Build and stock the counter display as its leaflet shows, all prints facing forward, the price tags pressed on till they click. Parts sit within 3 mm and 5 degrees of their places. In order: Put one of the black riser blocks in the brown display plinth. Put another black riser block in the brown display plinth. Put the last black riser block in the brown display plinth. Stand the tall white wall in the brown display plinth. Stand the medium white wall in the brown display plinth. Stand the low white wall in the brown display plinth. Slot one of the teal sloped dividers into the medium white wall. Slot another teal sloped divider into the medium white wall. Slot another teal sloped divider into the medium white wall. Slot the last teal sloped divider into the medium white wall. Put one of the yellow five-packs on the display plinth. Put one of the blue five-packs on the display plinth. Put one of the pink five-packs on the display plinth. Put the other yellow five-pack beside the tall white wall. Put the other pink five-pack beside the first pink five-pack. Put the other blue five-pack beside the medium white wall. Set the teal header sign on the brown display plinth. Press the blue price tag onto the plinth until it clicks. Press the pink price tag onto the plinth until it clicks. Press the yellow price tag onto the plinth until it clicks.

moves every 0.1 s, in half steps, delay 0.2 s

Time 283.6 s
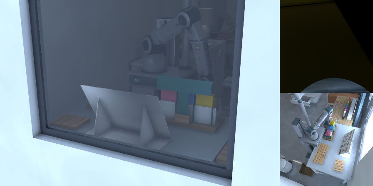C518 R600684730513597522411501546053e566544712

hold
hold
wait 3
R497480495
R493458492498500502500
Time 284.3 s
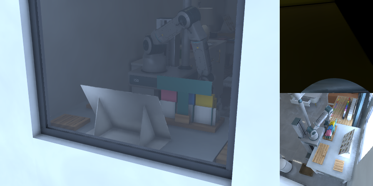C518 R600684730513597522411501546065e566544712

R491446492488500508500
R495450495477500513507e552430591
R502466502470500518500e583444616
R503484507468500518500
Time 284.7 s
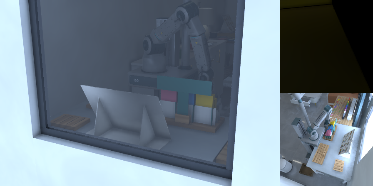C518 R598677728511598519411501546065e565537717

R503494507468500518500
R505498507468502518500
R501510504466502517500
R500520500468500516500
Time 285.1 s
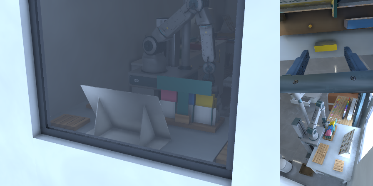C518 R599672729499600497411500546072e583528743

R500514498479498510500
hold
R497500497498500502500
hold
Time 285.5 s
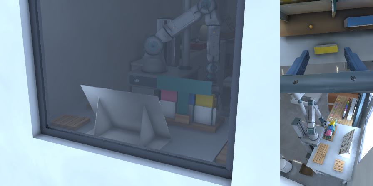C518 R600675730489597477411501546072e599534768

hold
R501502496
R502502492
R501500494500498502500
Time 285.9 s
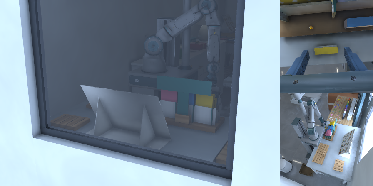C518 R600675730488596476411501546072e600534769

R500500498
R500500500
hold
R500504500
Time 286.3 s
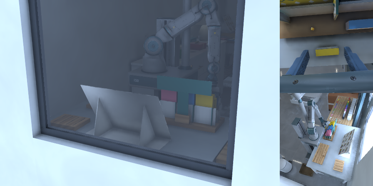C518 R600675729488596476411500545072e600535769

R500524502500500498500
R499542504
R499542504
R499530504
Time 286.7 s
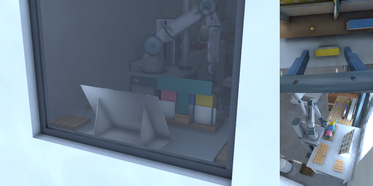C518 R600677729488596476411500545072e602536768

R498516502
hold
hold
R500498500500502500460
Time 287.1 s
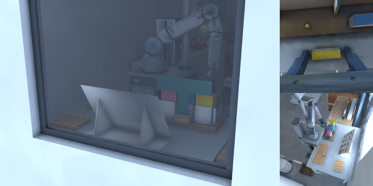C518 R600684730489596476411501545072e606543768

R500498500500502500460
R500500500500500500460
R500500500500500500490
R500500500500500500490
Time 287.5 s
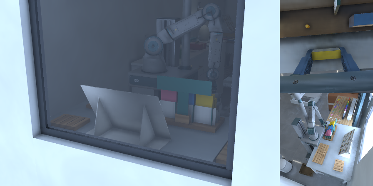C518 R600684729488596476411501546053e606543768

R500500500500500500490
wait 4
R499478496
R499458487
R500444461
R500446434
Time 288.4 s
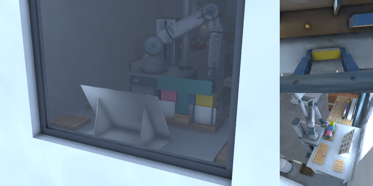C518 R600682729488596476411500546053e605541768

R501468429
R500492443500502500500
R500502469
R500502490
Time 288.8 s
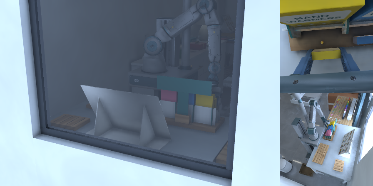C518 R600672718488596476411500546053e596533759

hold
hold
R498508500498500500500
R496516499
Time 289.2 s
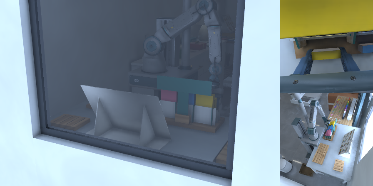C518 R600673714488596476412500547053e596534756

R498520502498500502500
R500516502
R500510500
hold
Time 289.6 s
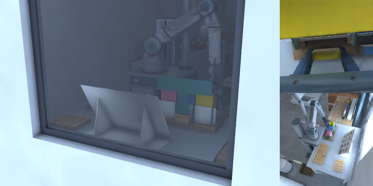C518 R599675714488596475412501547053e598536757

hold
hold
R500506500
R500514500
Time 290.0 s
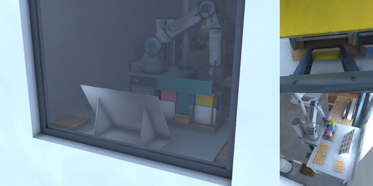C518 R600677714488596475412501547053e599538757

R500518500
R500522500
hold
hold
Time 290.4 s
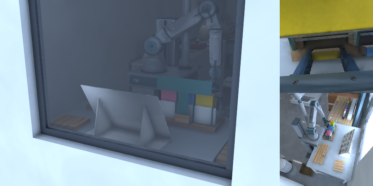C518 R599678714487596475412501547053e600539757

R500508500
R500498500
R500496500
hold
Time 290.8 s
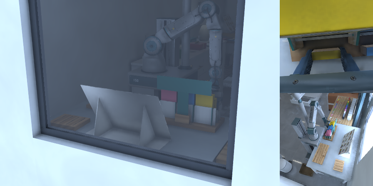C518 R599678714487596475412501547053e600539757

hold
R500496500498500500512
hold
hold
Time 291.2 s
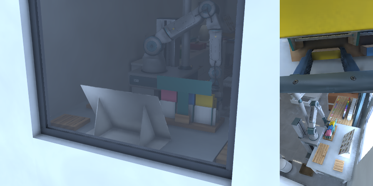C518 R599678714488596476412501547053e599538757

hold
hold
hold
R500478500
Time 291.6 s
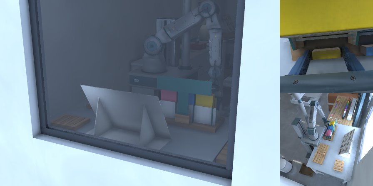C518 R600677714488596475412501547065e600538758

R502452502
R507428516e455438517
R516414530500500500515
R522402540
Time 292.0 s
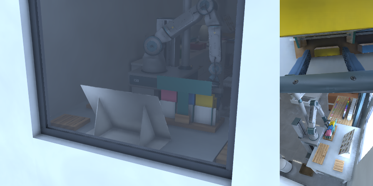C518 R600671714488596475412501547065e597534759

R525396546
R524394548
R523398544
R521414537
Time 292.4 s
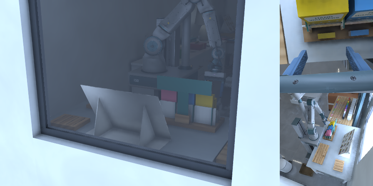C518 R605649723488596474412502547080e584518767

R516436528
R509466516
hold
R500500500
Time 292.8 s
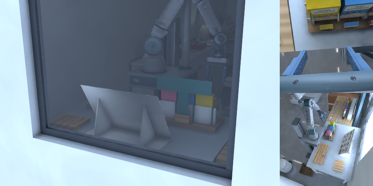C518 R608633730488596474412502547080e571507774

hold
hold
R500500500
hold
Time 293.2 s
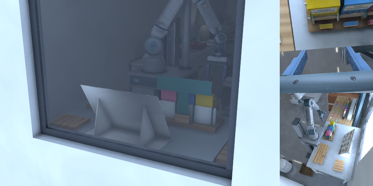C518 R608632731488596474412501547080e570507775

hold
hold
hold
hold
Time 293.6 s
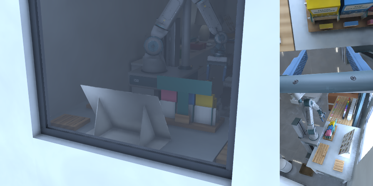C518 R608632731488596475412501547080e570507775

hold
hold
hold
hold
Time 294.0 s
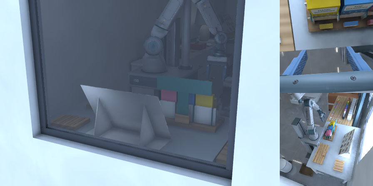C518 R608632731488596475412501547080e570507775

done
